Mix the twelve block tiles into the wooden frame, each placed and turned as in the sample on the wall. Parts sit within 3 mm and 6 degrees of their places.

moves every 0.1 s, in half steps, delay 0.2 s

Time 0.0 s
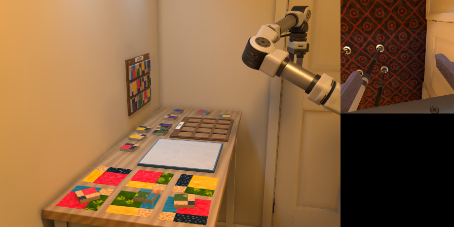C515 R629557606498600502507498600110e576528540

hold
B503503498
B510509494
B520518488
B529527483
B536533479
B539535477
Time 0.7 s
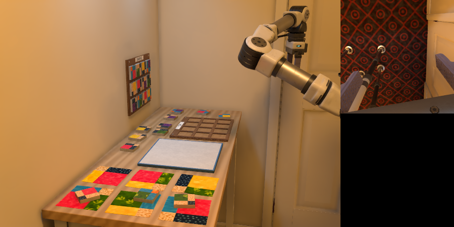C515 R624557603498600502510498599110e569528539

B539534477
B535531480
B529526483
B520519488
B509509494
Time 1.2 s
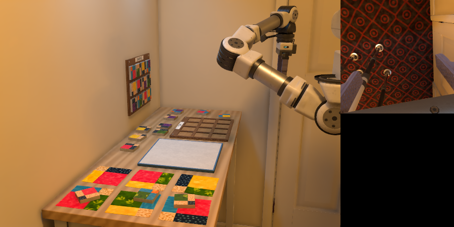C515 R611557594499600502518498598110e551528535

hold
hold
hold
hold
hold
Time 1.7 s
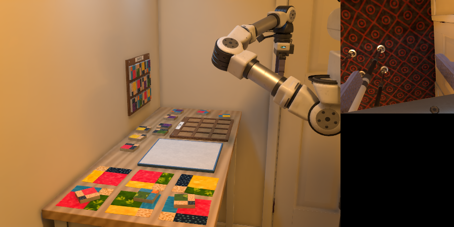C515 R610557594499600502519498598110e549528535

hold
R491502488499494502463
R478504474496488503500
R462506456497482505500
R450510441499476506500
R437518424501470507500e458506415
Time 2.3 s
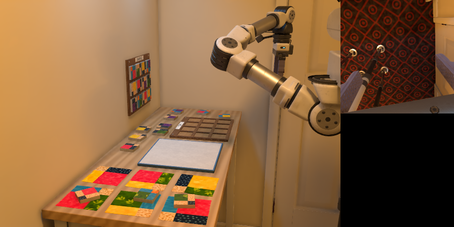C515 R607557590497600500513500599100e546527529

R427524412501464507500e455512400
R421528406498462508500e460514391
R422530405497462510500e470508381
R422532405497462510500e488490363
R424532406497462510500e498494362
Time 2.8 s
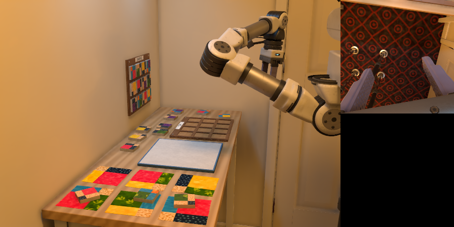C515 R589563568490600499483500599073e536530502

R425534404496462507500e510500366
R425536404496464507500e522500364
R427536405493464508500
R429538406493464508500e539504375
R429540406494464506500e551502378
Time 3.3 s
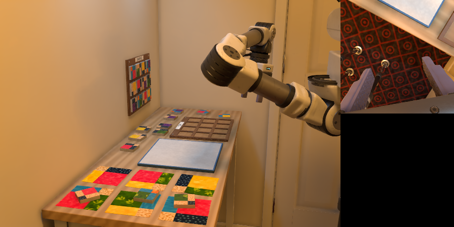C515 R569572542484598492450499587073e539530465

R428540403494464506500e552514389
R430540404493466508500
R430542404493466508500e565506410
R431542405493466505500e570496422
R432540403493466505500e560512433
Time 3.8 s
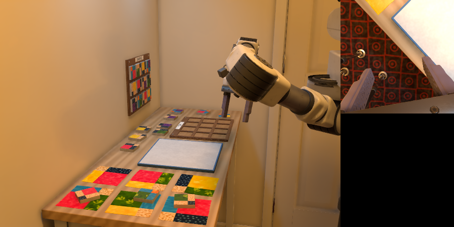C515 R549584514483597480423500564073e554533437

R431542405493466505500e547524444
R431544405493466505500e541528450
R433542406493468505500
R434544404491468504500
R433544406491468504500
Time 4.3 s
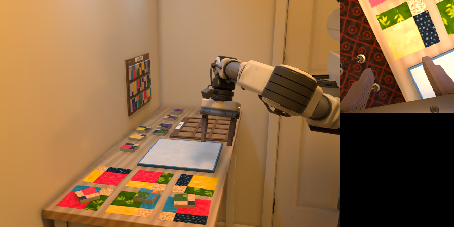C515 R534595491488595470408500540073e567538421

R435544407492468502500
R441540417494472503500
R448536428494476503500
R459528446495482502500
R469520460496486503500
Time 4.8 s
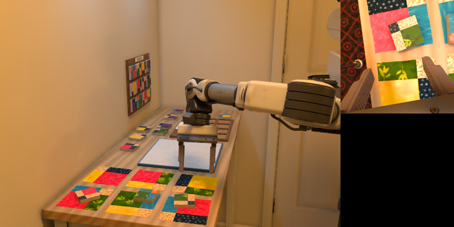C515 R518606467495592462401500512073e572543416

R484510480
hold
R499500502500500500500
hold
hold
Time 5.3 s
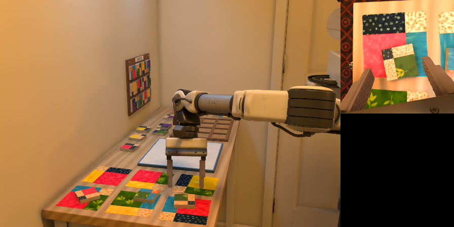C515 R513610459498591459400500504073e572544416

hold
R497498501
hold
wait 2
R502500501498500499500
Re496508500
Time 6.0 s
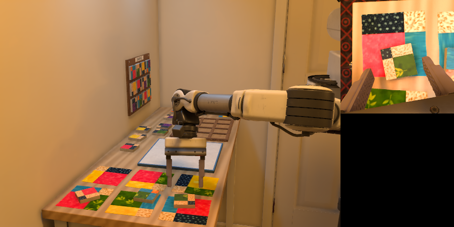C515 R512610460498591459400500504073e572544416

hold
hold
hold
R500502500
hold
hold
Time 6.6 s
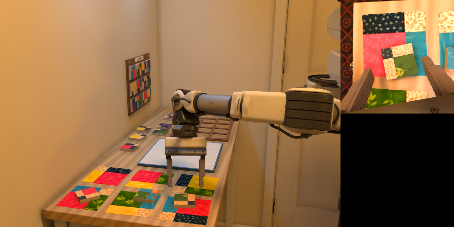C515 R513610460499591459400500504073e571545416

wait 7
R498510487
R495520477500502500500
R494528481
R498532492
R499528497
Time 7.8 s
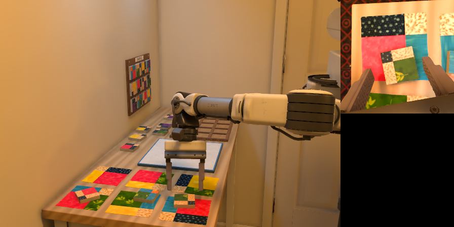C515 R512613457498591459400500505073e573547415

R500518500
hold
R500502500
hold
hold
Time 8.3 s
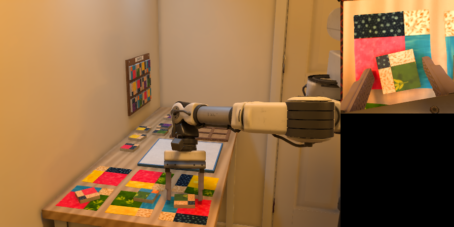C515 R512618456498591459400500505073e572549415

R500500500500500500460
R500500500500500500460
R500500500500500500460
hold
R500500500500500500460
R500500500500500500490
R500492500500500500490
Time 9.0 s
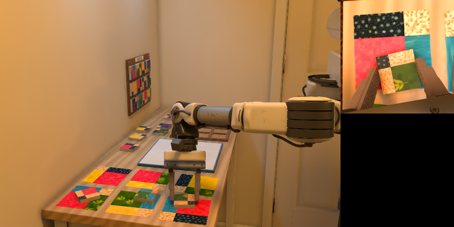C515 R512618456498591459400500505055e572549415

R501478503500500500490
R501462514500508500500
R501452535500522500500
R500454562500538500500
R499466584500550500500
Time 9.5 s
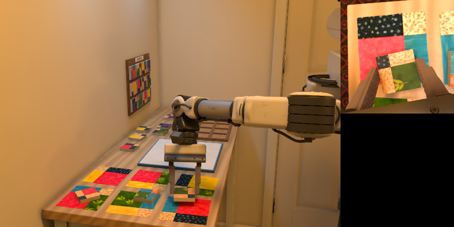C515 R512611460495591459401500512055e572545416

R501482598500558500500
R500494603501562498500
R501498606501564498500
R501500606500562500500
R503500607500562500500
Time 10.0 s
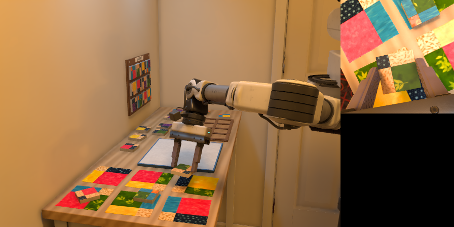C515 R512606485476591467420501560054e563542423

R505500608500562500500
R503500607503564499500
R505502608503564499500
R506502606500562500500
R506500606500562500500
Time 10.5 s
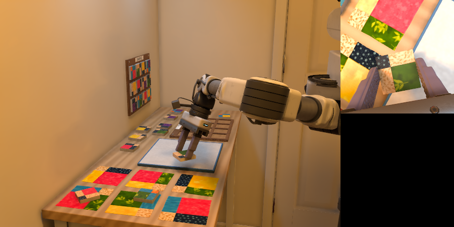C515 R512606516461591489472500596054e552543434

R507500607500562500500
R507500607502562501500
R507500607502562501500
R509500608500562500500e463528550
R509500608500564500500e466526554
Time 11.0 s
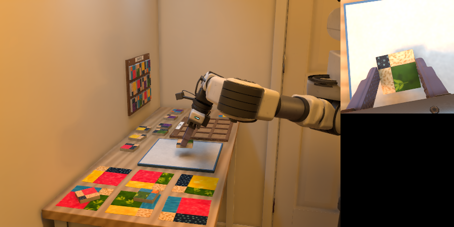C515 R514606542460591509524500597054e541546447

R509500608500564500500
R510498606500562500500
R513498605500562500500
R513500605500562500500
R514500603501562498500
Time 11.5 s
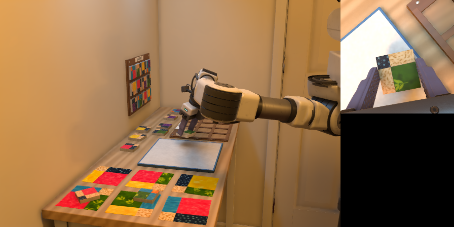C515 R516606570472591529573501568054e532552464

R514500603503564499500
R512500603502564501500
R513500601501562503500
R512504598499560502500
R511506588500554500500
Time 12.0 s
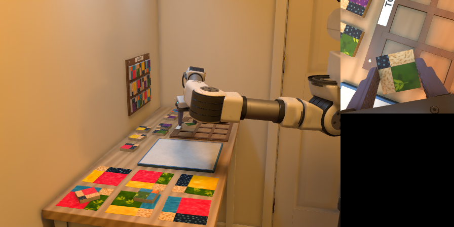C515 R519606598493591540599500517054e527558485

R511510572500546500500
R509512555502534501500
R505514537502524501500
R503510520502514501500
R501504507
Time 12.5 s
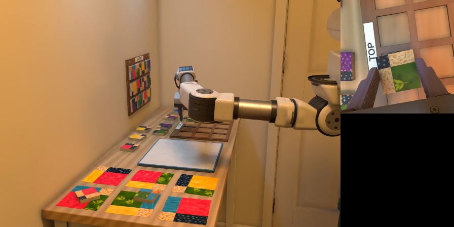C515 R521609616509591540597500478054e528564504

hold
hold
R500508496500502500500
R498516492
R499526490500502500500
R498530492500502500500
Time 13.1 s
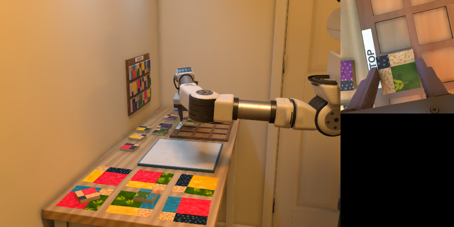C515 R522610616510591540597500476054e528565504

R499526497
R500516500
hold
hold
R500500500500500500510
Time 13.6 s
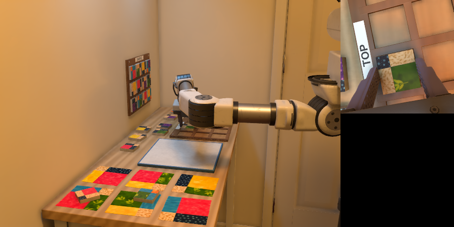C515 R521616615510591540597500475054e527568503

R500500500500500500506
hold
hold
R500498500
R500484500
R497468496
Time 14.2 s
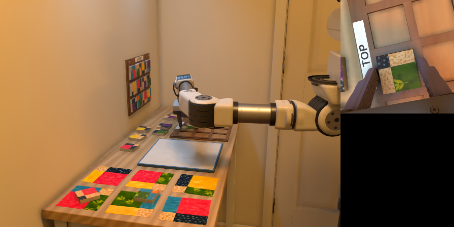C515 R521616615510591540597500475060e527568503

R482456483500488500500
R461454467500472500500
R438462447500458500500
R421474432503446499500
R414486423503440499500
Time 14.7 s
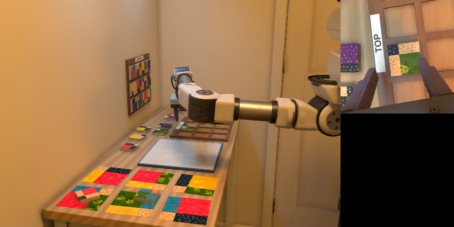C515 R514606608503591541600500493060e527562496

R413496422502440501500e502486437
R414500423502440501500e504494443
R414502423502440501500e506492448
R414500420502440501500e507482458
R414498420502440501500
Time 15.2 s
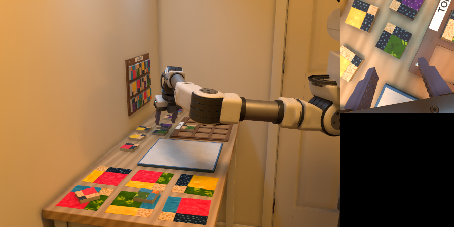C515 R491605587480590538589500547060e528558479

R414500420502440501500
R417502422500442500500
R425502429500446500500
R436504437501454503500
R452508451501464503500
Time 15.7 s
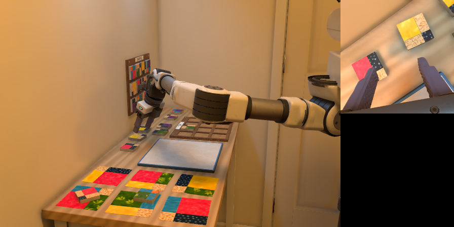C515 R469605567463590523552500585060e530554472

R465508465499474502500
R482506483500486500500
R494502494
hold
hold
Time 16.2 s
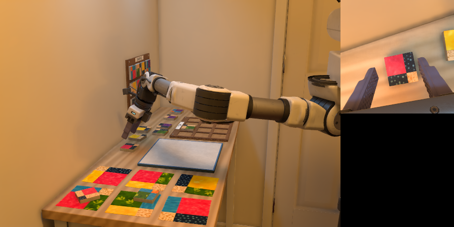C515 R462606559458590515534500594060e530554471

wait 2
R501518503500502500512
R500536504
R500546504
R499544502
R500536500
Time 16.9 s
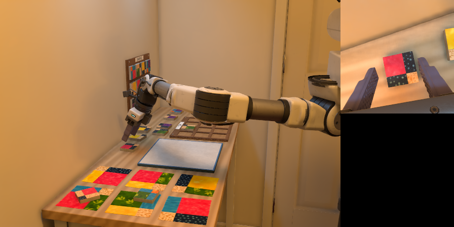C515 R462611559458590516535500594071e529557472

R500526500
R500512500
hold
hold
R500500500500500500460
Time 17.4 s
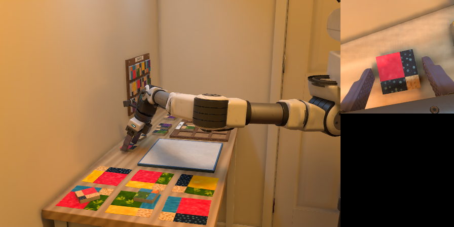C515 R462618559458590516535500594072e529560472

R500500500500500500460
R500500500500500500460
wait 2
R500500500500500500460
R500500500500500500490
R500500500500500500490
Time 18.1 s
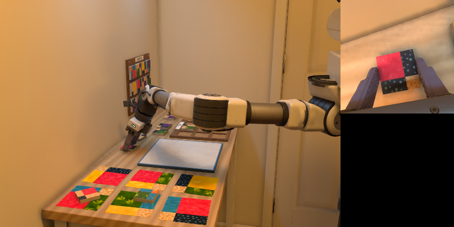C515 R462618559458590516535500594055e529560472

R500492500500500500490
R502478501
R514462508
R532452520
R557454538500498500500
R578464552498496499500
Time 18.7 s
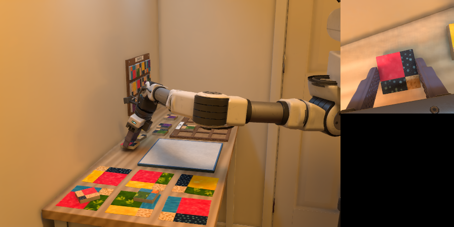C515 R464613560458589516535500594054e530556472

R592480560498496499500
R596490562500496500500
R595498564
R595500564500496500500
R598502563
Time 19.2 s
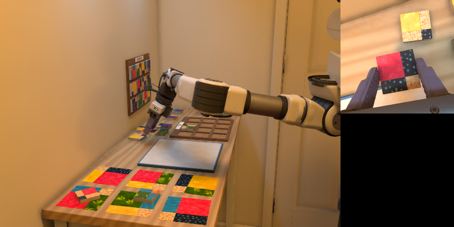C515 R488606577457589514532500595054e529550480

R598502563501496498500
R598500563
R598502563500496500500
R598504563500496500500
R595510564
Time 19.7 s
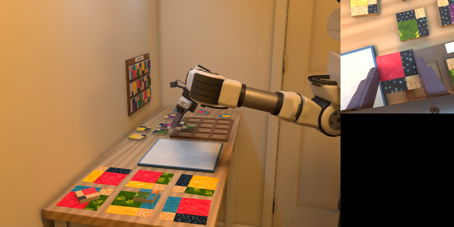C515 R511606592457590513529500596054e529547498

R587514557500498500500
R576518549500496500500
R556520535
R535520524
R517516511
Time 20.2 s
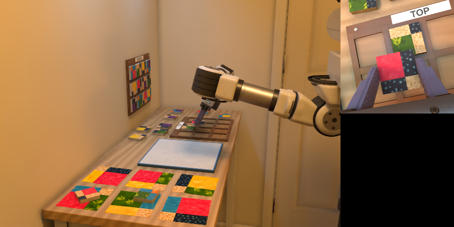C515 R534609607457589511525500597054e533548517

R507508504
hold
R500500500
hold
R500504500
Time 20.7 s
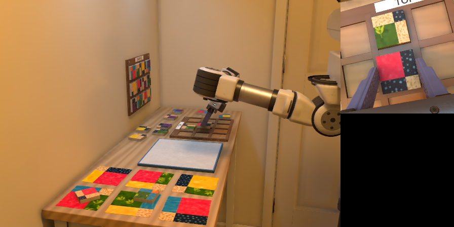C515 R537612609457589511525500597054e533549519

R500508500
R499514502
R499518502500498500500
R500518500
R500514500
hold
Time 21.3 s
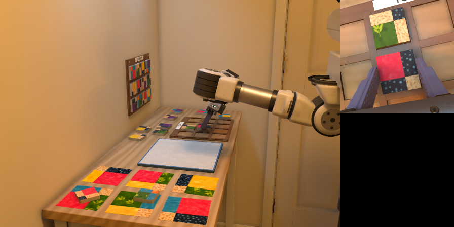C515 R537616610457589511524500597054e533551520

R500502500
hold
hold
R500500500500500500510
R500500500500500500506
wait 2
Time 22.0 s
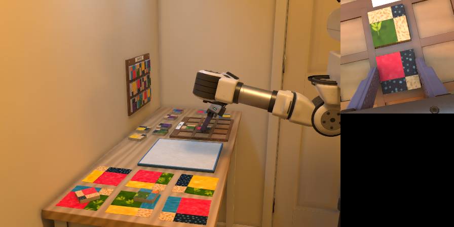C515 R537616610457589511524500597061e533551520

hold
hold
R500492500
R500476500
R486462501
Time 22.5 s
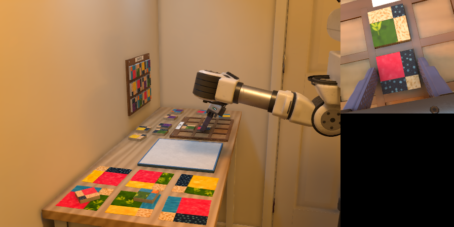C515 R537615610457589511524500597060e533551520

R462454502501500503500
R436458504
R412468506501500503500
R399480509503500504500
R395490508502500505500
